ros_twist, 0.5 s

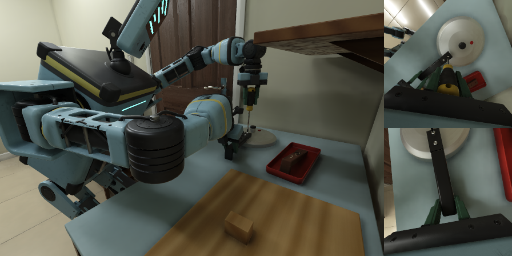R 538 62 41, 20 42 -88, 90 -44 0, 32. L 611 208 199, 0 0 -100, 98 21 0, 33. Base. Camera 529 -571 349, -22 92 -33, 98 22 -3

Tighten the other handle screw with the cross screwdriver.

right_twist: {linear: {x: 0.000, y: 0.000, z: 0.000}, angular: {x: 0.00, y: 0.00, z: 0.00}}
right_gripper: {position: 0.000}
left_twist: {linear: {x: 0.000, y: 0.000, z: -0.014}, angular: {x: 0.00, y: 0.00, z: 0.06}}
left_gripper: {position: 0.000}
cmd_vel: {linear: {x: 0.000, y: 0.000}, angular: {z: 0.000}}
